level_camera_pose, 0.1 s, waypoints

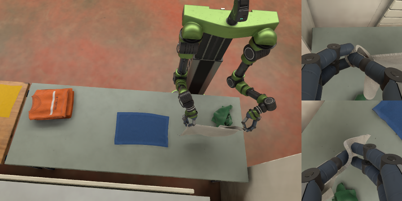R 293 1446 454, -3 93 -37, -71 24 66, 0, tips 0 -10 146, 12 7 148, -12 5 148. L 708 1448 419, -29 62 -73, -95 -11 29, 0, tips 0 3 141, 12 -5 144, -12 -6 144. Base. Camera 2599, 1 91 40, 100 -2 0
R573861363497593463429524566000t500500500i500500500m500500500 L677862355471562427405489529000t500500500i500500500m500500500 B500500500

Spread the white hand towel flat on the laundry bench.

R573861361497593463429524566001t500530483i500477487m500478488 L677862352482549415410526534000t500486492i500513493m500513494
